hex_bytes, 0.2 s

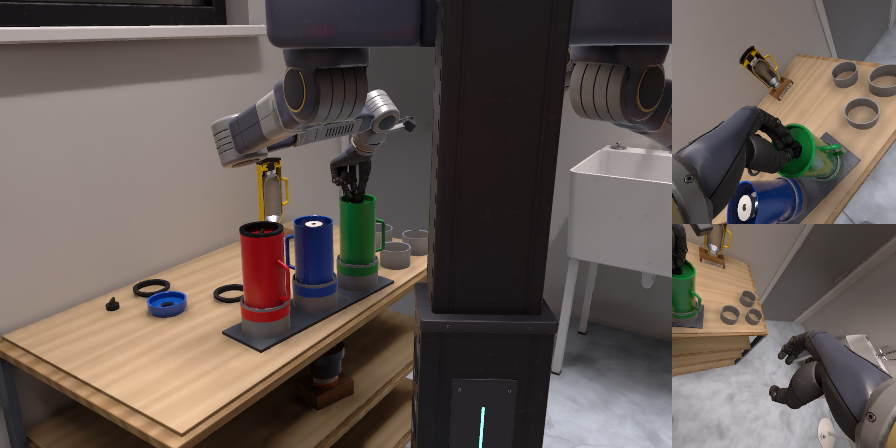R 400 254 1282, 0 100 0, -22 0 98, 43, tips 15 17 124, 24 76 125, 6 76 125, -10 40 66, -22 39 59. L 42 378 1358, 1 100 -2, 53 -2 -85, 4, tips 15 -39 123, 24 -60 126, 6 -56 124, -10 -40 63, -21 -39 58. Base. Camera 615, 0 31 95, 100 1 0

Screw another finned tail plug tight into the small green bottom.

8008008008008008008BD8008008008008008008008008008008008008008008007FD7FF809800800800FFF8077D87DA7F28287E580681E7E58018027DF80C7FF7EF800800800
